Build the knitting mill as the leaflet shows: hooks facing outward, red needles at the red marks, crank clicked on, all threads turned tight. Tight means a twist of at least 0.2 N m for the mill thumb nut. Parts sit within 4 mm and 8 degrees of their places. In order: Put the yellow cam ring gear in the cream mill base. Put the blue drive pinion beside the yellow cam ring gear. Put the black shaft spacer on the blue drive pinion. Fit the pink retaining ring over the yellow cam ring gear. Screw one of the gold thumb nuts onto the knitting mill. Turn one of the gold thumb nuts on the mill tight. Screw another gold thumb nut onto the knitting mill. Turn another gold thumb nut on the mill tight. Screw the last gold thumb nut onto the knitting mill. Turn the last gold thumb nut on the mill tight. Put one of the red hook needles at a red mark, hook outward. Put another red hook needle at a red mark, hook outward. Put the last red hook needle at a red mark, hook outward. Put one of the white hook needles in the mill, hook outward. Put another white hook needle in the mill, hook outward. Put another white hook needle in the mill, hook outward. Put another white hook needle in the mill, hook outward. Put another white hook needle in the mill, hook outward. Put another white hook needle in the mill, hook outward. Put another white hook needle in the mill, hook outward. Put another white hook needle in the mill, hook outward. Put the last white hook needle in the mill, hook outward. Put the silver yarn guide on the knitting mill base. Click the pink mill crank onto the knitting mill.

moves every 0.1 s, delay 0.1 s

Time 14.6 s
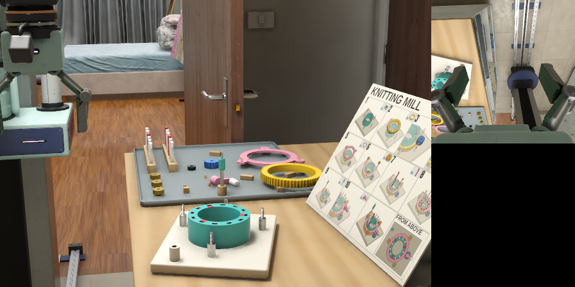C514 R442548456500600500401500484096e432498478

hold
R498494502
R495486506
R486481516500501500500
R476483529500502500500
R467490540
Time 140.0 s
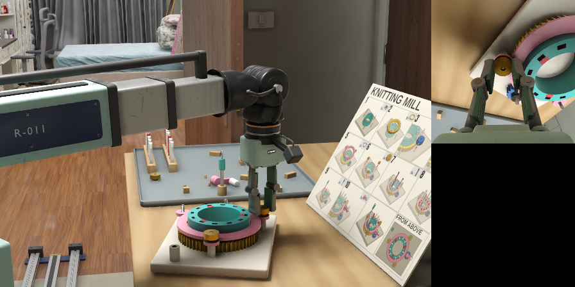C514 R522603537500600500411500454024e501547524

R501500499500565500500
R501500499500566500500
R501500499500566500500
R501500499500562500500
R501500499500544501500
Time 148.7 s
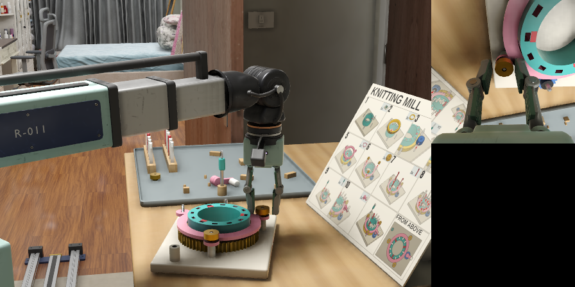C514 R522603537500600501401500514031e501547523

R499482502
R496475507500497500507
R491475514500491500500
R486483522500485500500
R483491527500480500500
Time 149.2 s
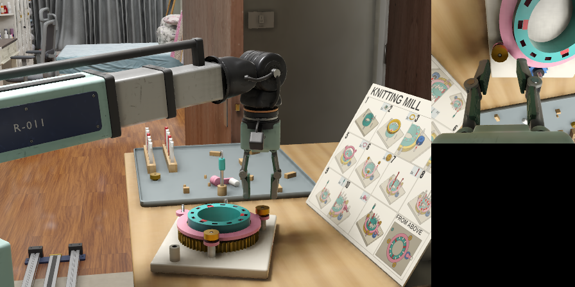C514 R520595540500600501400500508038e500541525

R480497530500478500500
R479501532500477500500
R479502534500476500500
R478503535500476500500
R478503535500476501500
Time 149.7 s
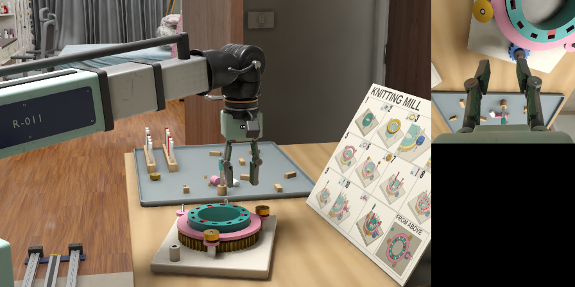C514 R512594553500600500403500475038e493540536

R478503534500476501500
R478503534500476500500
R478503535500476500500
R478503535500476500500
R478503535501476500500
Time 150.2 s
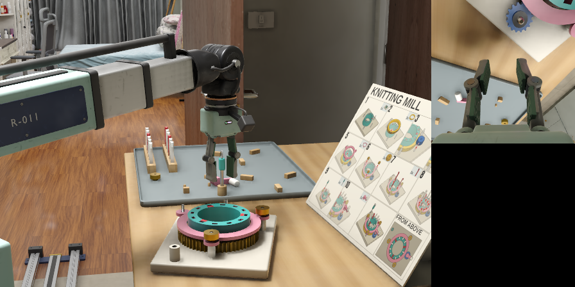C514 R502596569500600500419500442038e485541549

R478503534501476500500
R478503534500477500500
R479503535500477500500
R479503535500476501500
R479503535500476501500
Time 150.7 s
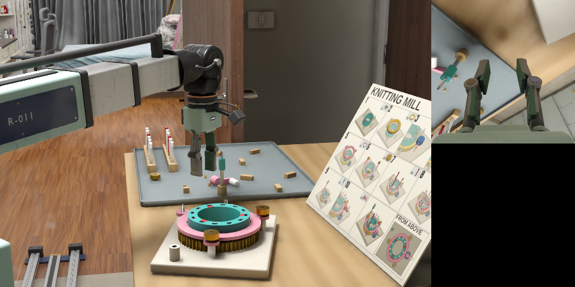C514 R492597584500600500444500417038e478542563

R478503535500476500500
R478503535501476500500
R478503534501476500500
R478503534500476500500
R478503534500476500500
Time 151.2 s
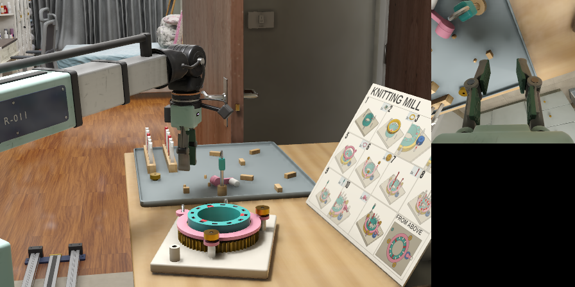C514 R483598599500600500478500402038e470543576

R478503535500477500500
R478503535500477501500
R478503535500476501500
R478503535500476500500
R478503534500476500500
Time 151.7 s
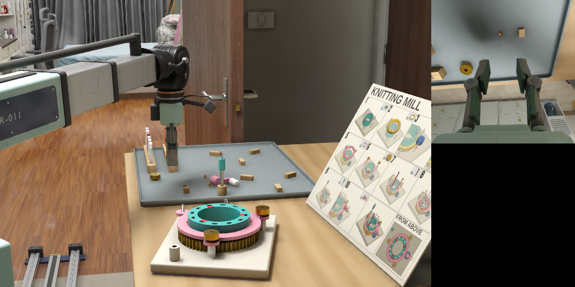C514 R473600614500600499514499401038e463544591

R479503533500476500500
R480505531500477500500
R483507528501477500500
R486513523501482500500
R489521517500489501500
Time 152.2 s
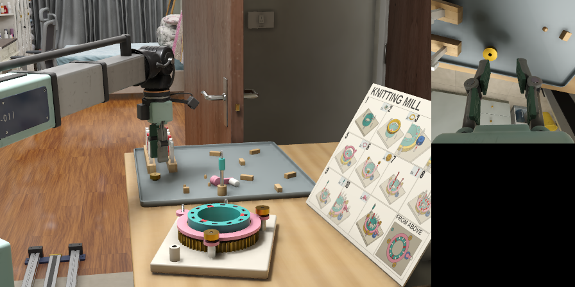C514 R465602628500600500548499412038e455546604

R493522511
R496515506
hold
R499501501501500500500
hold
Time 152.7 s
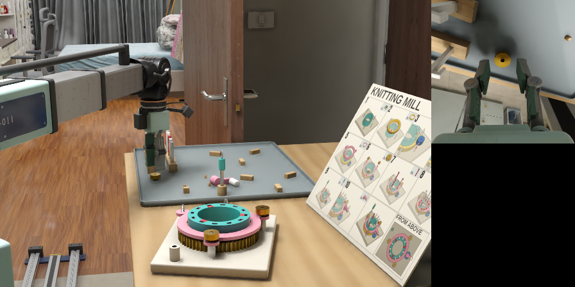C514 R462608631500600499553500415038e453551609

hold
R500506500500501500500
R500513499500502500500
R500516499
R500515499
